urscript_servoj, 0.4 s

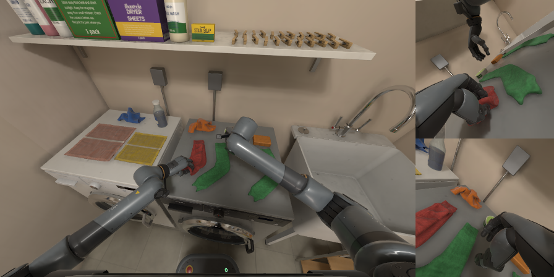R joints 31 36 -43 108 19 -79 54, 599 -108 958, 0 1 -100, 100 2 0, 37, tips 16 20 123, 26 74 125, 6 74 125, -15 74 121. L joints -1 44 -36 117 38 -26 -5, 502 96 867, 29 -30 -91, -64 64 -42, 1, tips 18 -44 121, 25 -62 125, 6 -61 125, -13 -55 121. Torso joints 721. Base. Head 0 46. Camera 131 0 1477, 70 0 -72, 0 -100 0
servoj([0.5465, 0.6282, -0.7445, 1.8854, 0.3371, -1.3827, 0.9440]) # right
rq_move(155) # right
set_thumb([0.016, 0.020, 0.123]) # right
set_index([0.026, 0.074, 0.125]) # right
set_middle([0.006, 0.074, 0.125]) # right
set_ring([-0.015, 0.074, 0.121]) # right
servoj([-0.0105, 0.7650, -0.6244, 2.0394, 0.6672, -0.4473, -0.0818]) # left
rq_move(252) # left
set_thumb([0.018, -0.044, 0.121]) # left
set_index([0.025, -0.062, 0.125]) # left
set_middle([0.006, -0.061, 0.125]) # left
set_ring([-0.013, -0.055, 0.121]) # left
set_torso([0.721])
set_base([0.000, 0.000, 0.0000])
set_head([0.0011, 0.7985])

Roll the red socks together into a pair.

set_thumb([0.016, 0.020, 0.124]) # right
set_index([0.026, 0.073, 0.124]) # right
set_middle([0.006, 0.073, 0.125]) # right
servoj([0.0423, 0.7417, -0.6191, 2.0662, 0.6137, -0.6378, 0.0025]) # left
rq_move(255) # left
set_thumb([0.021, -0.068, 0.108]) # left
set_index([0.023, -0.041, 0.117]) # left
set_middle([0.006, -0.049, 0.120]) # left
set_base([0.000, 0.000, -0.0001])
